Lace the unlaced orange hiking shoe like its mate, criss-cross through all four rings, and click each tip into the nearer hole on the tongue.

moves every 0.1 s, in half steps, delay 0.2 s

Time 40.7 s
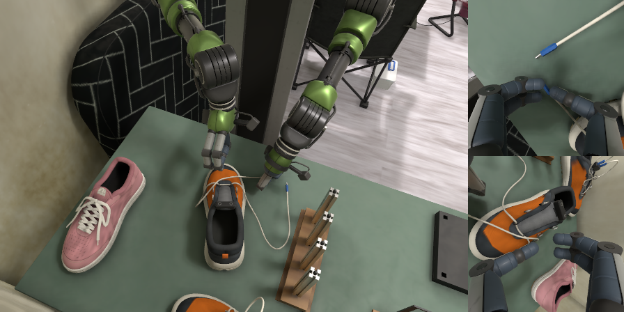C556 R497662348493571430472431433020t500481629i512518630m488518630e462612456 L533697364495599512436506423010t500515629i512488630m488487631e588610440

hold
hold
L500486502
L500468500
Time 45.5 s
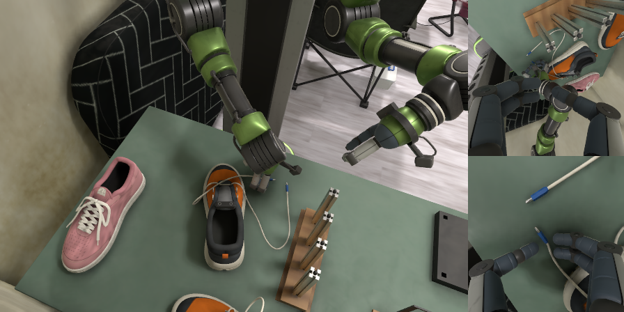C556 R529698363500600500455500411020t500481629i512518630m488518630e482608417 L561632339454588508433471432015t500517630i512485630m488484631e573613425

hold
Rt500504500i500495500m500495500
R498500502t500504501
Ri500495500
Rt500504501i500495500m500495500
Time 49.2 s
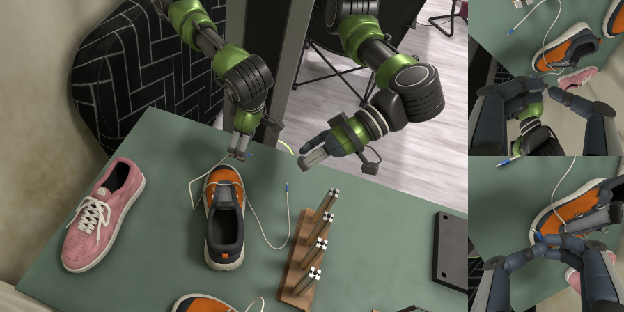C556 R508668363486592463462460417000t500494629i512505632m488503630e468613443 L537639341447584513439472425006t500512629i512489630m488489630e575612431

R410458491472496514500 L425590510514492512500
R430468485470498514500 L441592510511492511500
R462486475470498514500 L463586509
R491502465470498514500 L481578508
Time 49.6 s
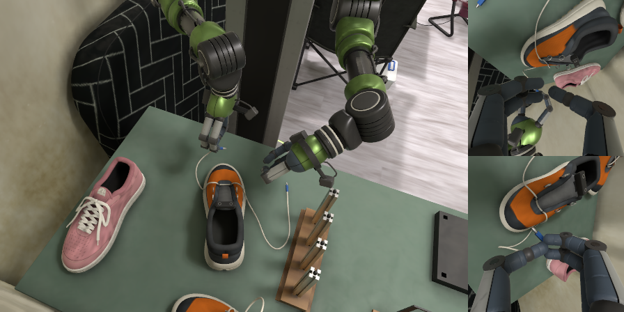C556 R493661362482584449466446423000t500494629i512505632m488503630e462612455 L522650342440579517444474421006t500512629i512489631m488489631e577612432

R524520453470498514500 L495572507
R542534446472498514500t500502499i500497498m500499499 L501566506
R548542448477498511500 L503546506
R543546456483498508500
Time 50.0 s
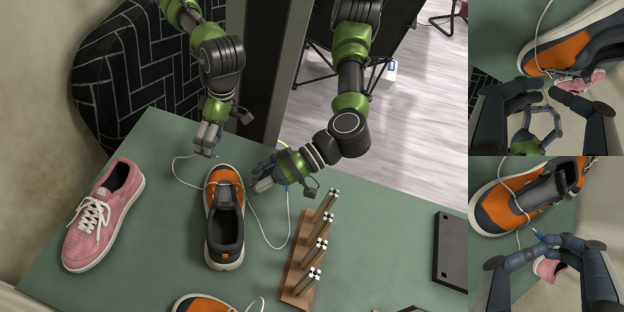C556 R490661354475571434473429435000t500494629i512505632m488503630e461612457 L517665343438576518446475419006t500512629i512489631m488489630e578612431

R532546464i500496498m500498499
R522542469t500503498
R514530468i500496497
R510518468
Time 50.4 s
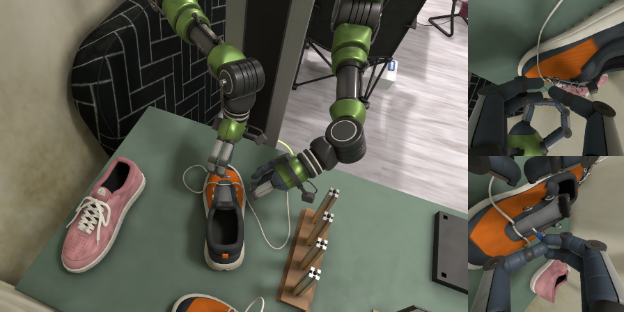C556 R497668346472563427477422441000t500494629i512505632m488504630e463613451 L518670343438576517447475419006t500512629i512489631m488489630e578612431

R505508479t500502499i500497498m500499499
R503502490
hold
hold
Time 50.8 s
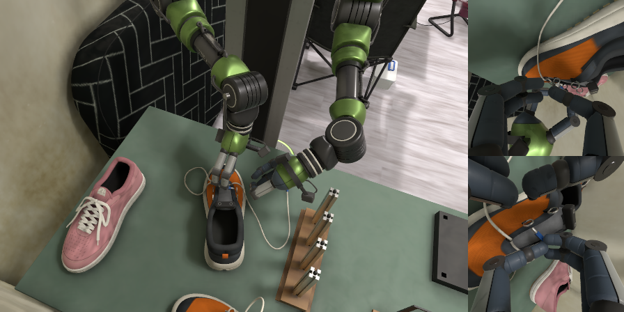C556 R499672341473563427477422441000t500494629i512505631m488504630e466613445 L518670344438576517447475419006t500512629i512489631m488489630e578612431

hold
R502502502499500496500
R506506501501500494500
R510508503503500490500 L500500500
R513508504504500485500
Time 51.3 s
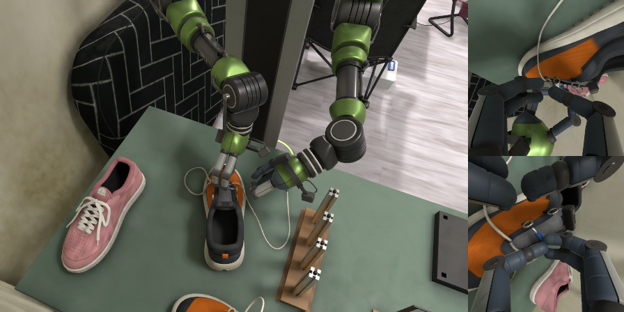C556 R499672341473563427477422441000t500494629i512505631m488504630e466613445 L518670344438576517447475419006t500512629i512489631m488489630e578612431

R513508504503500479500
R510508503503500475500
R510508503503500475500
R512506502503500477500
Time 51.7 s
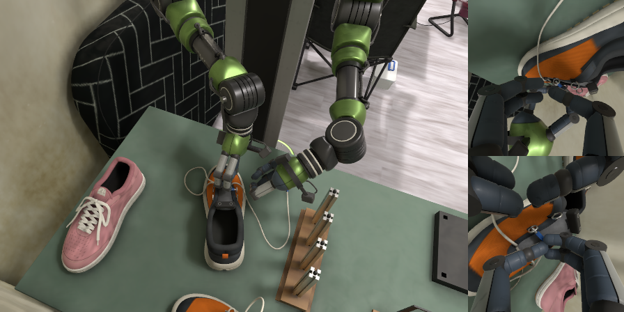C556 R501673341478566428471426440000t500494629i512505631m488504630e466613445 L518670343438576517447475419006t500512629i512489631m488489630e578613431

R514504502502500484500
R514502502501500490500
R510500503
hold
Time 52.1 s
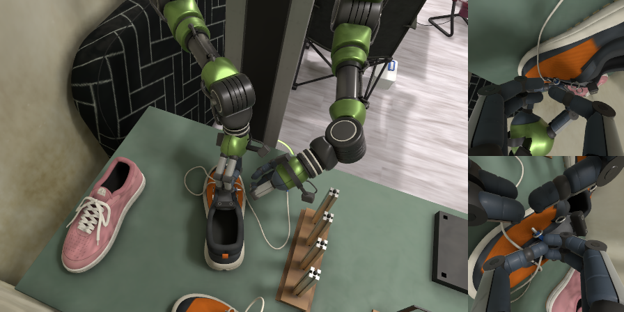C556 R503675341487570430461431439000t500494629i512505631m488504630e466613447 L518670343438576517447475419006t500512629i512489631m488489630e578613431

R502498502500500498500
hold
hold
hold
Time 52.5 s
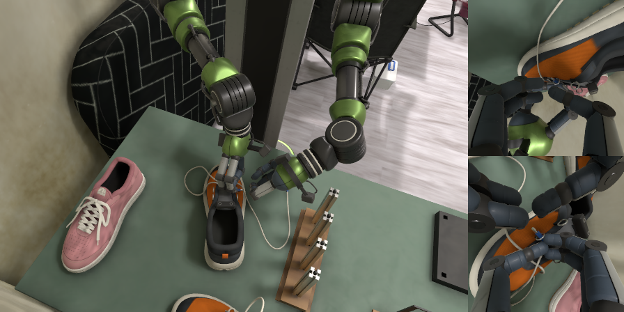C556 R504675341488570430459432439000t500494629i512505631m488504630e466613447 L518670343438576517447475419006t500512629i512489631m488489630e578613431

L494506499i500501500
L489516495
L485522494
L483524492500498500500
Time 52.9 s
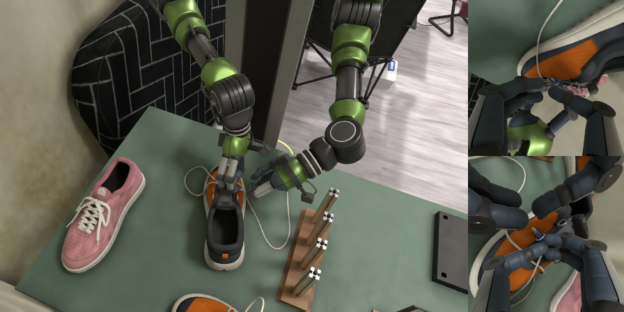C556 R505675341489570430459432439000t500494629i512505631m488504630e466613447 L517670343438576517447475419005t500512629i512489631m488489630e578613431

L483520494
L483518496
L484512498
L484508500
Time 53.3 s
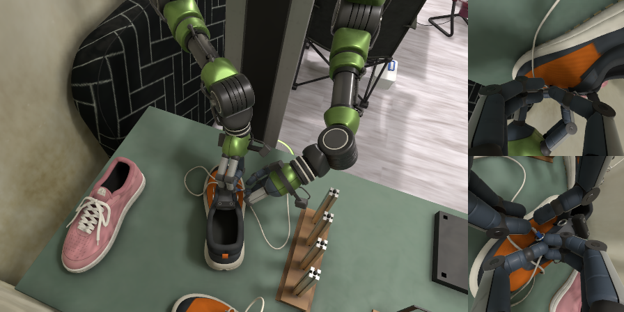C556 R505675341489570430459432439000t500494629i512505631m488504630e466613447 L514675342438576517447475419005t500512629i512490631m488489630e577613428

L484506502
L486504504
L490502503
hold
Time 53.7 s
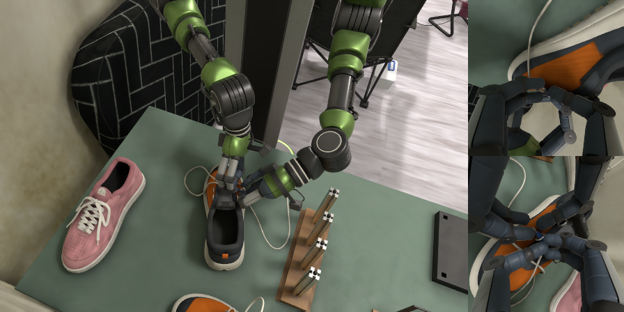C556 R505675341489570430459432439000t500494629i512505631m488504630e466613447 L512676341438576517447475419005t500512629i512490631m488489630e577613426

hold
hold
Rt500503498i500496497m500498499 Lt500496501i500505500m500505500
Ri500495497 L498500502
Rm500497499 Lt500495500i500505499m500505500
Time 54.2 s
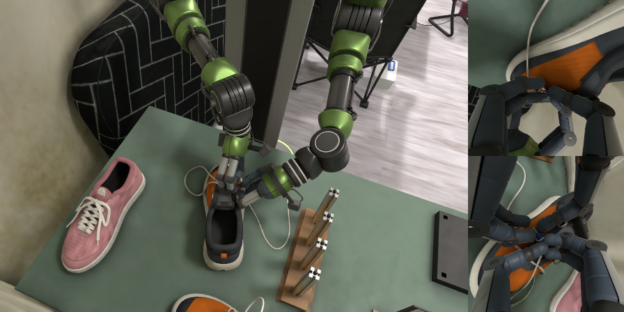C556 R505675341489570430459432439000t500494629i512506632m488504630e466613447 L511676341437576517448475419005t500511629i512490631m488489630e577613426

Rt500502499i500496498m500498499 Lt500499499i500501499m500500499
Lt500498498i500501499m500502498
Rt500503499i500495498 Lt500497497i500502498m500503497
Rt500502499i500496498 Li500502499m500503498
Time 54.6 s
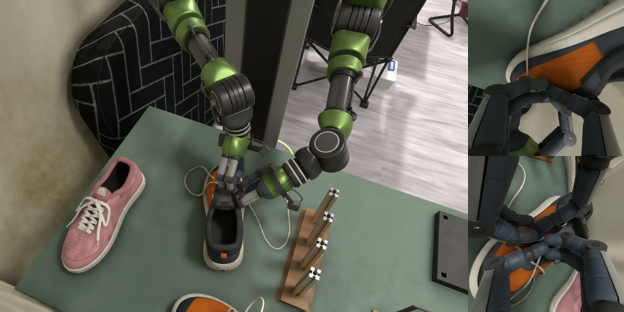C556 R504675341489570430459432439000t500495629i512506631m488503630e466613447 L511676341437576517448475419000t500508630i512494631m488492631e577613426

Lt500498499m500504498
Lt500498499m500503499
Rt500503498i500495497m500498499
hold
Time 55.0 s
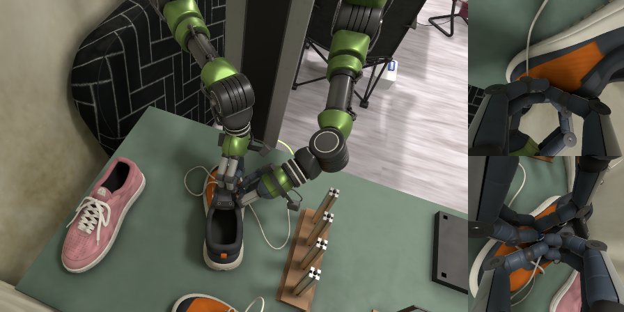C556 R504675341489570430459432439000t500495629i512506632m488503630e466613447 L511677341438576517447475419000t500506628i512496629m488493630e577613426

Rt500500499i500499498m500501500
Rt500494500i500504499m500507500
Rt500490500i500508499m500510500
Rt500490501i500509499m500509500 Lt500499500m500502499
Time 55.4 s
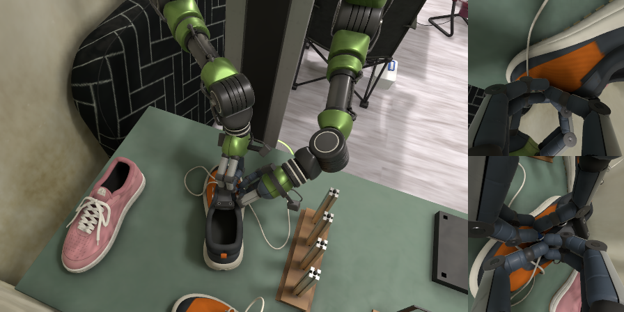C556 R504675341489570430459432439000t500495629i512506632m488504630e466613447 L511676341438576517447475419000t500506628i512496629m488493630e577613426

Ri500506500 Li500500501
Rt500498500
Lm500501500
hold
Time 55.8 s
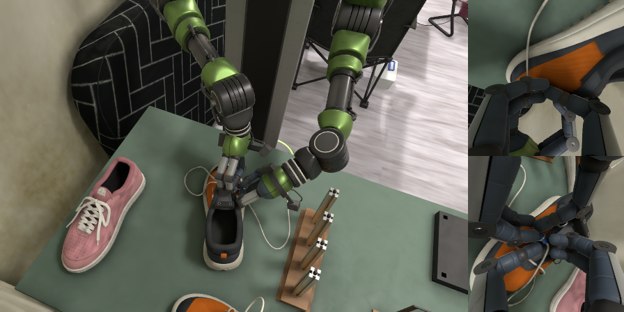C556 R505675341489570430459432439011t500485629i512514630m488513630e466613447 L511676341438576517447475419000t500506628i512495630m488493630e577613426

hold
hold
hold
hold
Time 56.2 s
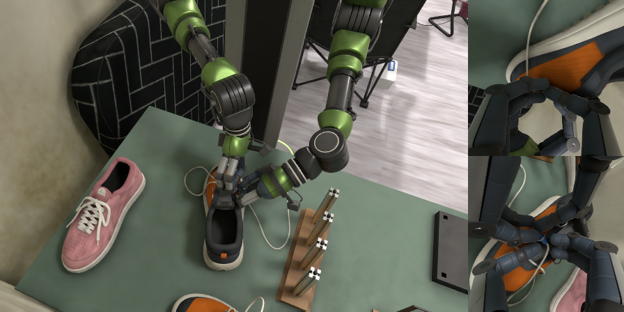C556 R505675341489570430459432439012t500485629i512514630m488514630e466613447 L511676341438576517447475419000t500506628i512495630m488493630e577613426

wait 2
L502500502499502494500
L504500503500504488500m500502499
L504498503500504482500
L506498501500504482500
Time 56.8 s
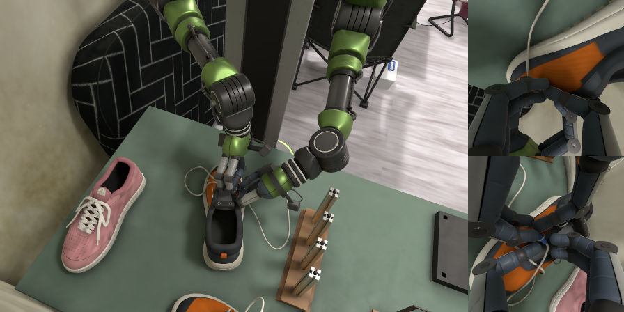C556 R505675341489570430459432439012t500485629i512514630m488514630e466613447 L511677341439577517446476419000t500506628i512495630m488493630e577613426

hold
hold
L500498502
L500498502500500498500
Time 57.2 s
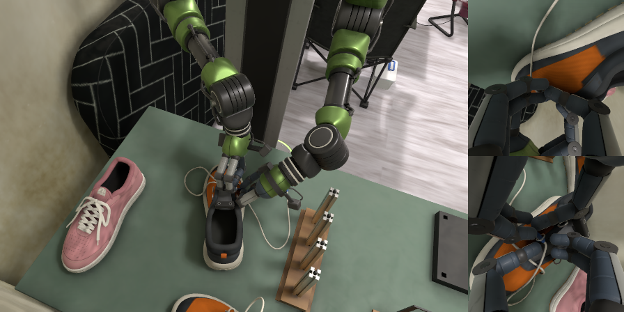C556 R505675341489570430459432439012t500485629i512514630m488514630e466613447 L512677342446582518443481420000t500506628i512495630m488494630e577613425

hold
hold
hold
L500498502501502494500
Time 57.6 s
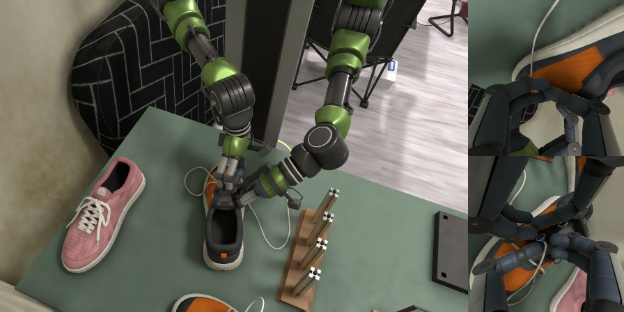C556 R505675341489570430459432439012t500485629i512514630m488514630e466613447 L512677342447583518443481420000t500506628i512495630m488494630e577613425

L502498502500504488500
L504498501500506482500
L506498501500504482500
L504498501500502486500
hold
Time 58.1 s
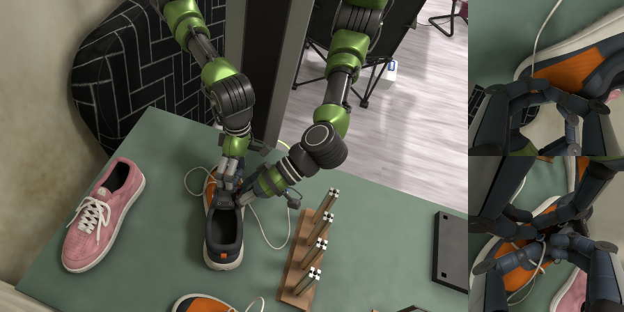C556 R505675341489570430459432439012t500485629i512514630m488514630e466613447 L513677342452586520440485421000t500506628i512495630m488494630e577613424

hold
hold
hold
L504500501
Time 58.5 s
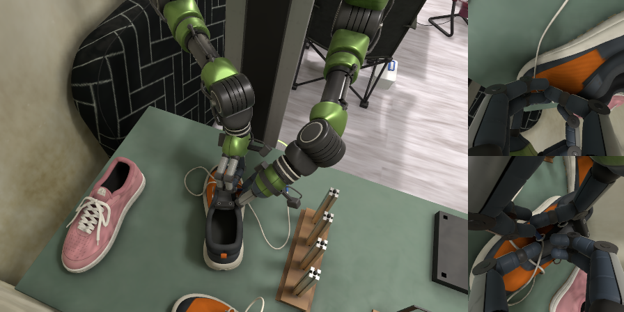C556 R505675341489570430459432439012t500485629i512514630m488514630e466613447 L513677342458588520439489422000t500506628i512495630m488494630e577613424

L508500501
L512500502
L514500502
L516498502
L520496501
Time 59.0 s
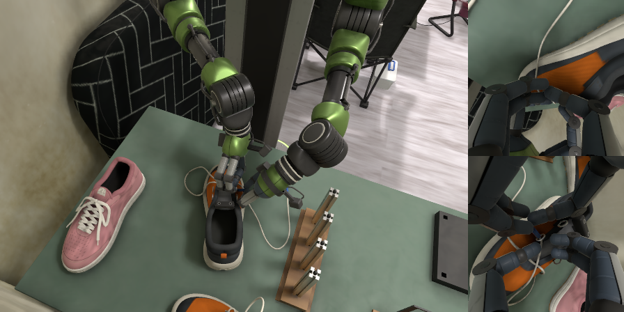C556 R505675341489570430459432439012t500485629i512514630m488514630e466613447 L515677342458588520439489422000t500506628i512495630m488494630e577613424

L525496503
L525496503
L517496504
hold
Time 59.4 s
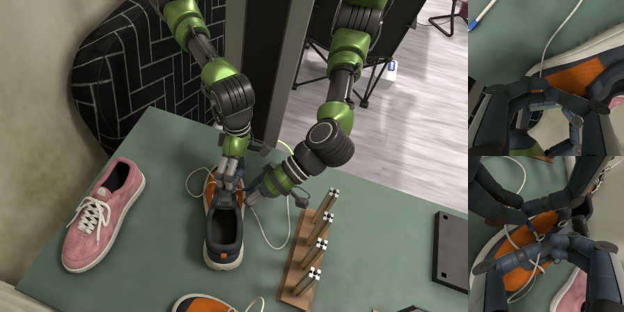C556 R505675341489570430459432439012t500485629i512514630m488514630e466613447 L518676342458588520439489422000t500506628i512495630m488494630e577613425

hold
L500500502t500498499i500501499
Li500502499m500501499
Lt500498499m500502499
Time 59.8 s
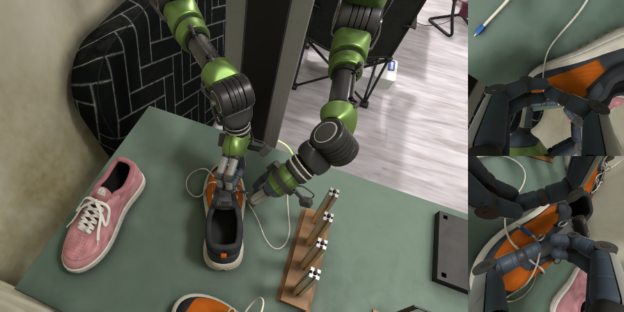C556 R505675341489570430459432439012t500485629i512514630m488514630e466613447 L520676342458588520439488422000t500506628i512495630m488495630e577613426

L498500502497502508500t500499499i500501499m500501499
L494502503489502522500t500504500i500496500m500497500
L490504503482504533500t500509501i500491501m500492501
L488506504477502539500t500510501i500490501m500491501
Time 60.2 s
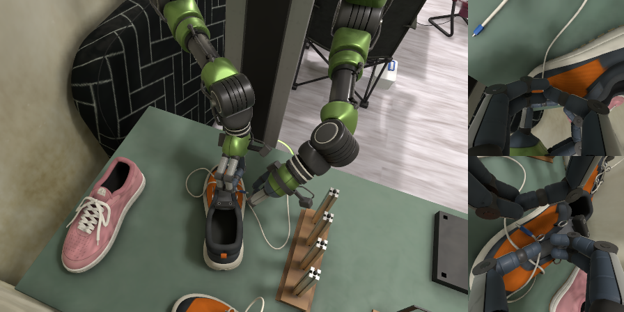C556 R505675341489570430459432439012t500485629i512514630m488514630e466613447 L520676342456588520438486422000t500505628i512496630m488495629e577613426

L486508502477502539500t500507501
L486510502478500535500
L486510502483500526500
L486512502490500515500
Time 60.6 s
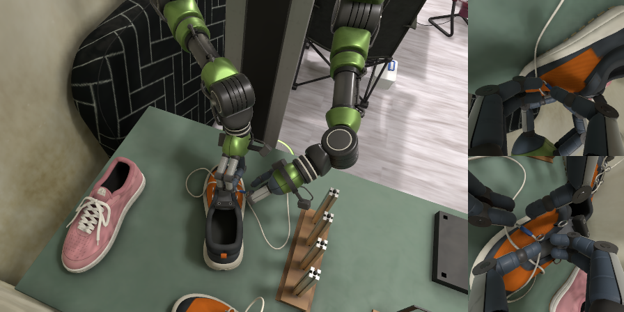C556 R505675341489570430459432439012t500485629i512514630m488514630e466613447 L517677342438578510442464427011t500515629i512486631m488487630e577613429

L484514502
L484516502
L486512504
hold
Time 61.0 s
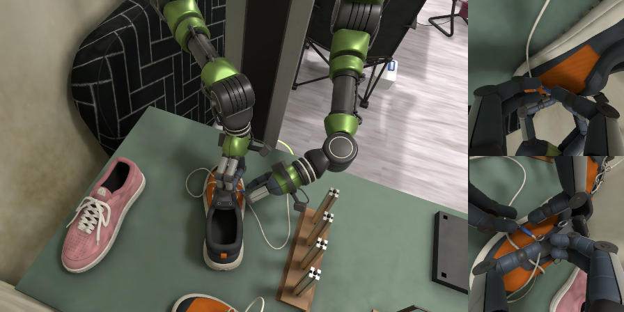C556 R505675341489570430459432439012t500485629i512514630m488514630e466613447 L514680342431572506446455429012t500515629i512485631m488486630e577613429

hold
hold
Lt500498501i500503500m500502500
Lt500496500i500505500m500505500
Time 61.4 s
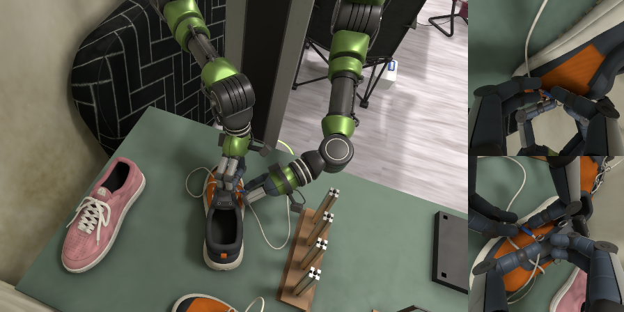C556 R505675341489570430459432439012t500485629i512514630m488514630e466613447 L513681342431572506446455429012t500515629i512485631m488486630e577613428

Lt500495500i500505500
Lt500495500i500505500m500505500
Lt500495500i500505500m500505500
Lt500495500i500505500m500505500
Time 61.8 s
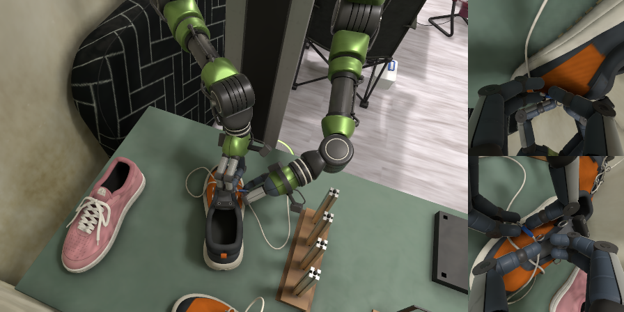C556 R505675341489570430459432439012t500485629i512514630m488514630e466613447 L513681342431572506446455429004t500511629i512490631m488490631e577613428

Lt500499499i500501499m500501499
Lt500498498i500501499m500502498
Lt500498497i500500498m500503497
Lm500503498
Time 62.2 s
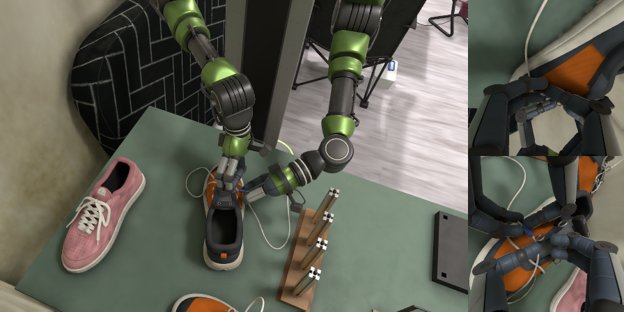C556 R505675341489570430459432439012t500485629i512514630m488514630e466613447 L513681342431572506446455429000t500509630i512494630m488492631e577613428

Lt500496498i500502499m500504498
Lt500497499
hold
hold
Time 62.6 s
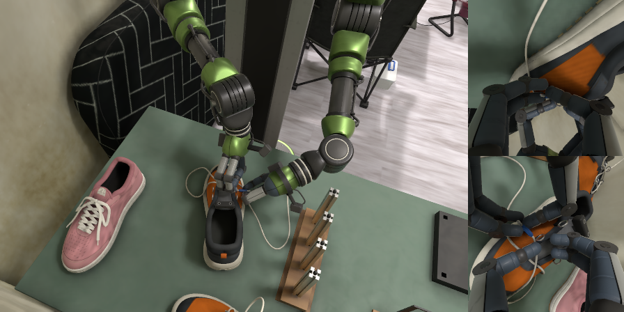C556 R505675341489570430459432439012t500485629i512514630m488514630e466613447 L513681342431572506446455429000t500508628i512495629m488492630e577613428

R499494510t500497500i500503500m500503500 L504494503
R498488516t500496500i500504500m500504500 L511488505
R497480523 L513484506
R495474525 L515482508
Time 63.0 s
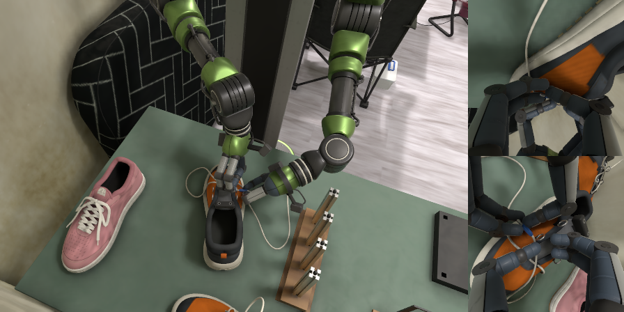C556 R504675342489570430459432439014t500484629i512515630m488515630e466613447 L514680342431572506446455429000t500508629i512495629m488492630e577613428

R495468525 L515482508
R497468523 L513482508
R498476514 L509488505
hold
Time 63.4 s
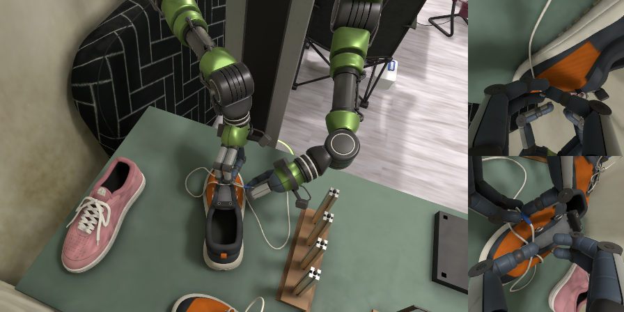C556 R504671345489570430459432439020t500481629i512518630m488517630e464613450 L516678343431572506446455429000t500508629i512495629m488492630e577613431

L502498502
hold
R500500502
hold
hold
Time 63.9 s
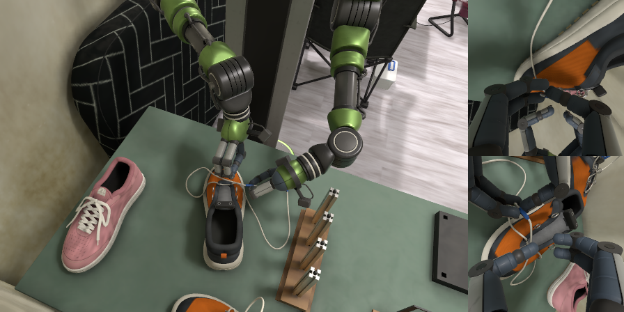C556 R504668347489570430459432439020t500481629i512518630m488518630e463613452 L517677343431572506446455429000t500508629i512495629m488492630e577612432

R491490505 L510504513502500486500
R481482507 L519510526505498473500
R475476507 L527514535505498463500
R473476508 L529516539507496459500
R473476508 L529516537505496457500
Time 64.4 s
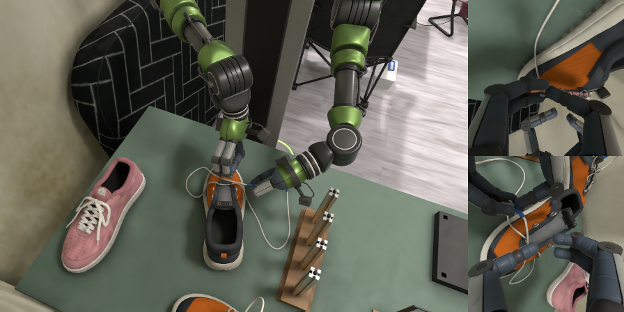C556 R502667347489570430459432439020t500481629i512518630m488518630e463613453 L518677345436577507443459428000t500508629i512495629m488492630e578612433

R475476507 L529516537505496457500
R483482506 L529516537505496457500
R490490503 L529516537505496457500
L531518536505496457500
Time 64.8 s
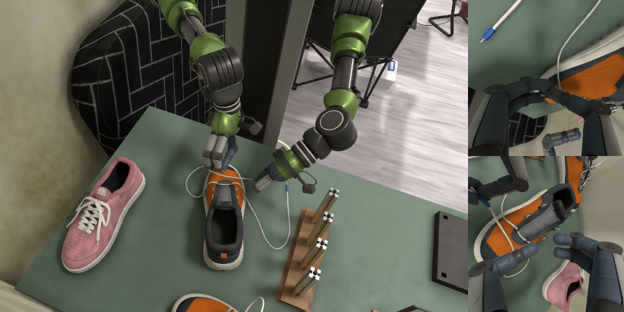C556 R498663348489570430459432439020t500481629i512518630m488518630e462612455 L524681351456590508437476426000t500508629i512495629m488492630e581611439

L531518534503496457500
L528520533503496457500
L526524531503496459500
L523530525502498469500
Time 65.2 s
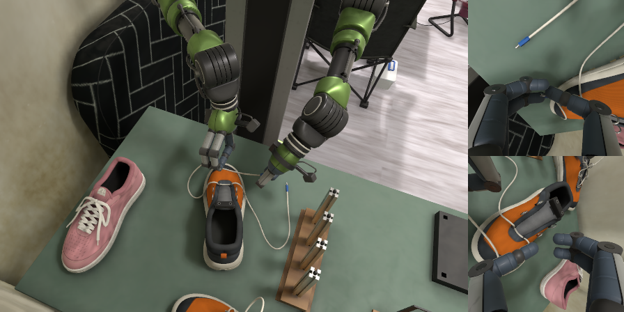C556 R497662348489570430459432439020t500481629i512518630m488518630e462612456 L530684357480597510435495424000t500508629i512495629m488492630e585610442

L521536522
L518540516499500492500
L516544512
L511540509
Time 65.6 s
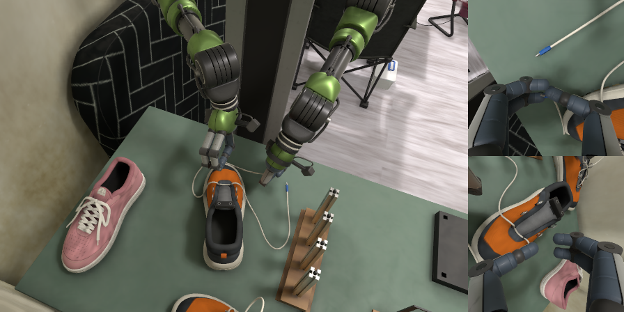C556 R497662348489570430459432439020t500481629i512518630m488518630e462612456 L534689361498599511437508423000t500508629i512495629m488492630e588610441

L507532505
L502518504
hold
hold
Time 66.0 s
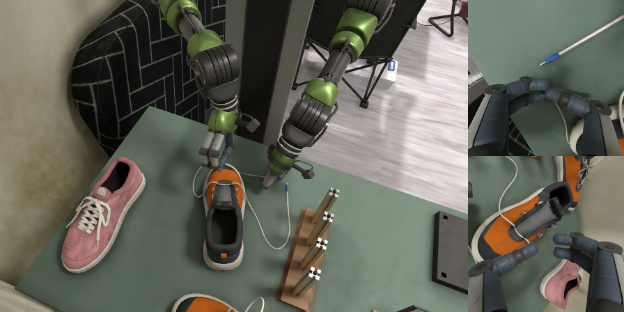C556 R497662348489570430459432439020t500481629i512518630m488518630e462612456 L536696363500599511437508423000t500508629i512495629m488492630e588610441

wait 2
Lt500498499
Lt500499500m500501500
Lt500501500i500499500m500499500
Lt500502500i500498500m500498500
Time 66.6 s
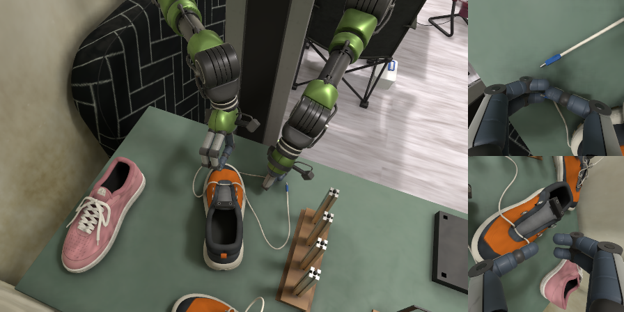C556 R497662348489570430459432439020t500481629i512518630m488518630e462612456 L536697363500599511437508423000t500508629i512495629m488492630e588610441

Lt500504499i500496500m500497499
Lt500504500i500495500m500496500
Lt500507500i500492501m500494500
Li500493501m500496500
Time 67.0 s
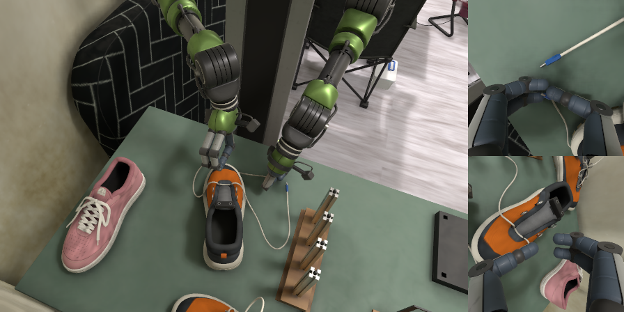C556 R497662348489570430459432439020t500481629i512518630m488518630e462612456 L536697363500599511437508423001t500510629i512494629m488490630e588610441

Li500494501
Li500497501m500499500
hold
Lt500500501
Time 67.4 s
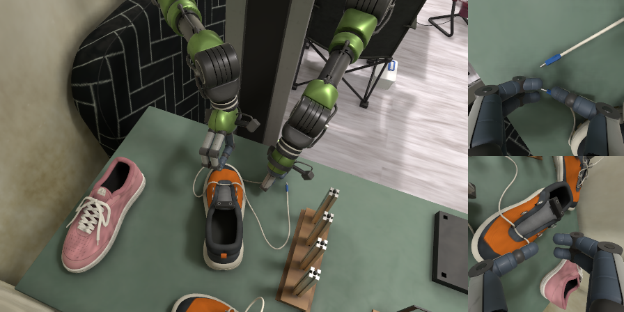C556 R497662348489570430459432439020t500481629i512518630m488518630e462612456 L536697363500599511437508423013t500516629i512486630m488485630e588610441

hold
hold
L500486500
L500470500500500502500
